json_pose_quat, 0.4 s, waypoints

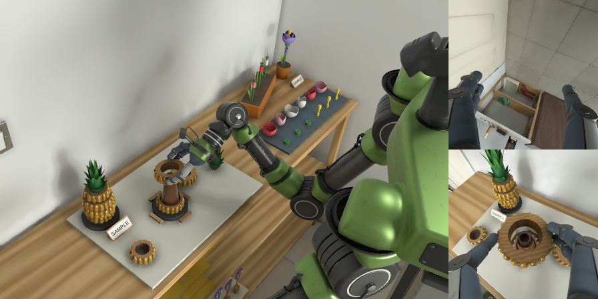R 620 -55 978, 65 27 -71, 39 -92 0, 83, tips 0 -49 145, 12 47 147, -12 54 146. L 532 686 871, 33 34 -88, -94 6 -33, 126, tips 0 75 145, 12 -74 147, -12 -74 147. Camera 109 805 1953, 29 -69 -67, -90 -44 7
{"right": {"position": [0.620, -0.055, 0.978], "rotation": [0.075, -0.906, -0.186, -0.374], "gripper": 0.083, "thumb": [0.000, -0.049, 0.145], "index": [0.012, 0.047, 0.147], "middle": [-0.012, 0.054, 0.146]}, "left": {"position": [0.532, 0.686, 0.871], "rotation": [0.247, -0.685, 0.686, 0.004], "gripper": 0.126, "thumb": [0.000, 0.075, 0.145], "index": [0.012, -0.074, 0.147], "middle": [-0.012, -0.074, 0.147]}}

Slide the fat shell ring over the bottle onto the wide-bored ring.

{"right": {"position": [0.619, -0.053, 0.907], "gripper": 0.068, "thumb": [0.000, -0.036, 0.145], "index": [0.012, 0.040, 0.147], "middle": [-0.012, 0.038, 0.147]}}
